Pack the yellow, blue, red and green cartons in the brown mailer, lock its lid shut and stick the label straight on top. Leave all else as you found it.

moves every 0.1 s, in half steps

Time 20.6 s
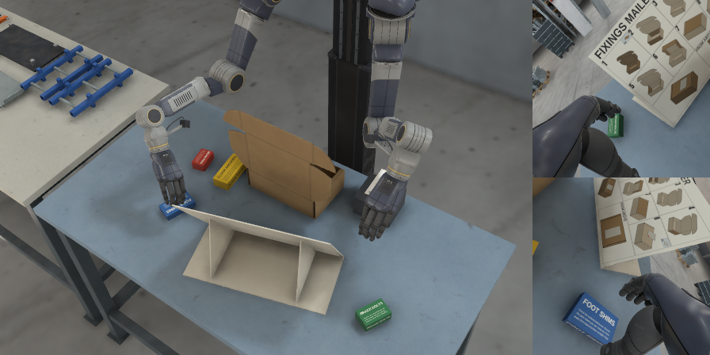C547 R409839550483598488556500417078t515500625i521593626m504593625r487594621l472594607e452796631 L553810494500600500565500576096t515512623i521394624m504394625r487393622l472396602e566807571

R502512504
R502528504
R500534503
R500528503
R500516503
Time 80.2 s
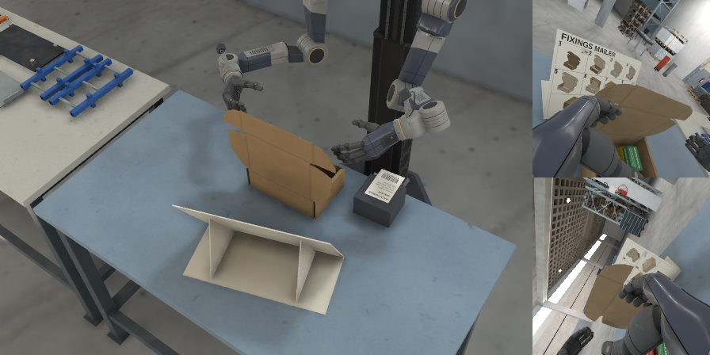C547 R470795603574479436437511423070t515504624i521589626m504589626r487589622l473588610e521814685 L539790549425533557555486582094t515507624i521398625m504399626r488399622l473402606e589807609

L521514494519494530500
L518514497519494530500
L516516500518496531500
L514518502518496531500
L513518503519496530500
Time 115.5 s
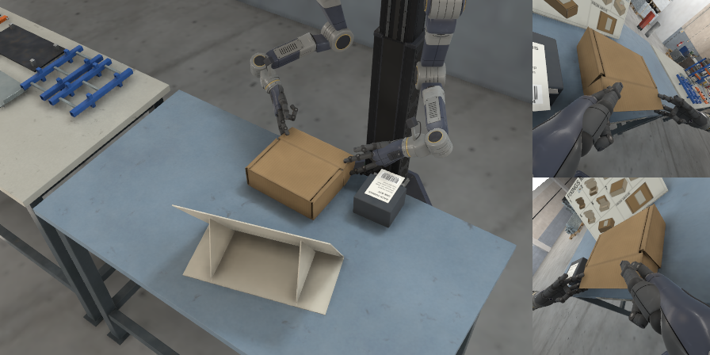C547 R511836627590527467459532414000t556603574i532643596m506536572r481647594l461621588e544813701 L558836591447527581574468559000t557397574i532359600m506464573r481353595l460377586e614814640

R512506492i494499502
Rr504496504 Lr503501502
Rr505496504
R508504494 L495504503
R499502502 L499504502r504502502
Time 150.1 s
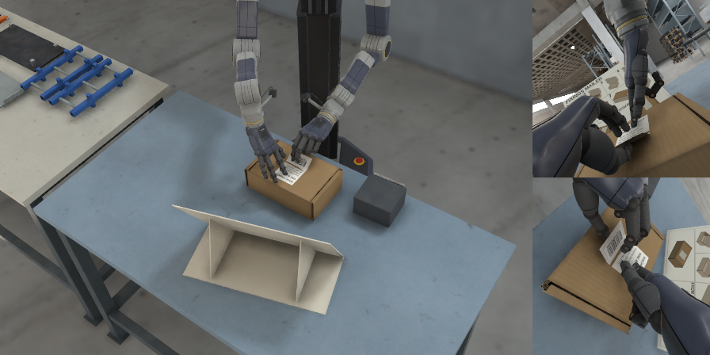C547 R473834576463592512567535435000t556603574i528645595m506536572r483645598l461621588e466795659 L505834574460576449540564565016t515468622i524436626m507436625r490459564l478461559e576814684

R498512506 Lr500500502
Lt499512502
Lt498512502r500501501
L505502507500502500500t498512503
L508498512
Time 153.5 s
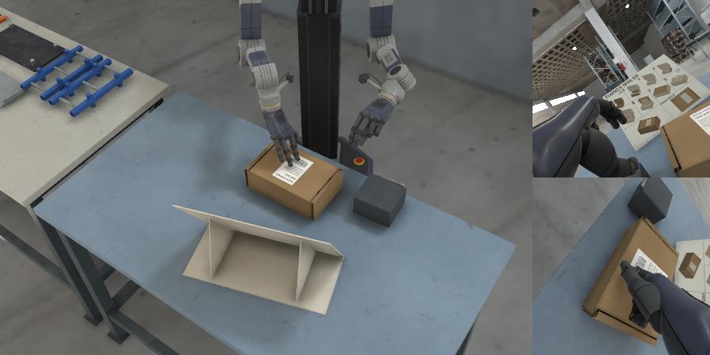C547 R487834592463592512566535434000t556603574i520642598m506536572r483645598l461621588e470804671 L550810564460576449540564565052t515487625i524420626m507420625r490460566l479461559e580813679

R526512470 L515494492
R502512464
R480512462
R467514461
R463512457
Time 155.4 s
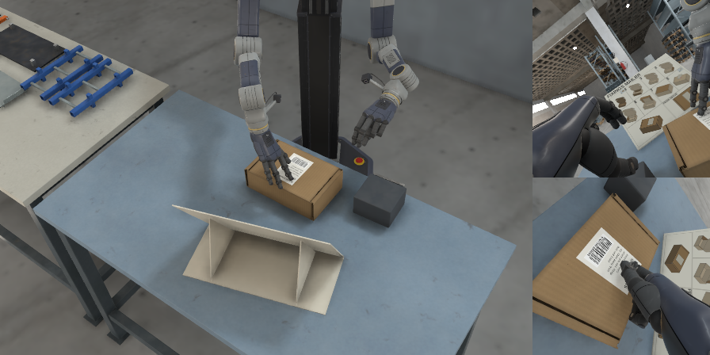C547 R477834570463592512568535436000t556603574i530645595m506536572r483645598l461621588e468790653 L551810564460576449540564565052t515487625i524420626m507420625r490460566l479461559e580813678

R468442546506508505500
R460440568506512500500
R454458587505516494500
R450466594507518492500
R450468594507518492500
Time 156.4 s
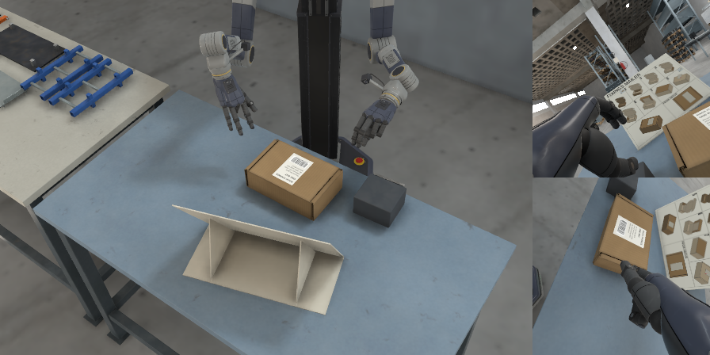C547 R453814614480594527552534422000t556603574i526641600m506536572r483645598l461621588e459805675 L550810564460576449540564565052t515487625i524420626m507420625r490460566l479461559e580813678

R489492525e484500510
hold
hold
hold
hold
hold
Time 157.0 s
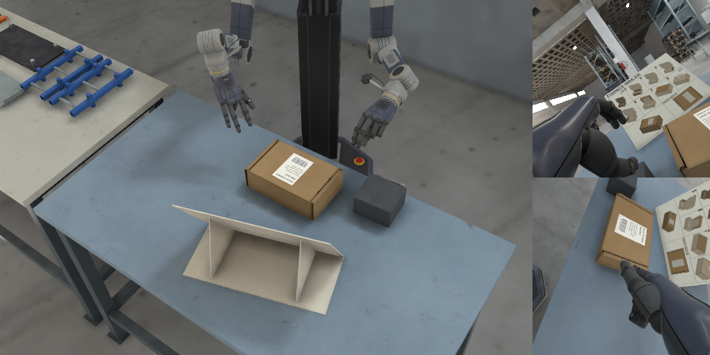C547 R453814615481594529552534422000t556603574i526641600m506536572r483645598l461621588e457805676 L551810564460576449540564565052t515487625i524420626m507420625r490460566l479461559e580813678

hold
hold
hold
hold
hold
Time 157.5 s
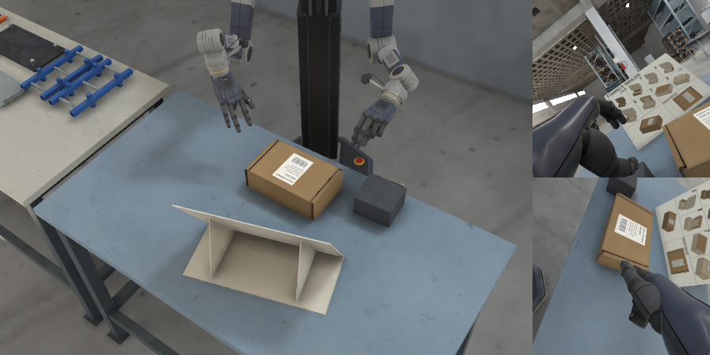C547 R453814615481594529552534422000t556603574i526641600m506536572r483645598l461621588e457805676 L550810564460576449540564565052t515487625i524420626m507420625r490460566l479461559e580813678

hold
hold
hold
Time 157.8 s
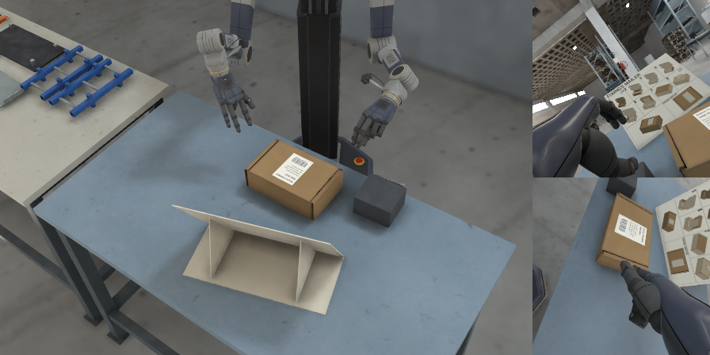C547 R453814615481594529552534422000t556603574i526641600m506536572r483645598l461621588e457805676 L550810564460576449540564565052t515487625i524420626m507420625r490460566l479461559e580813678

R500500503
done
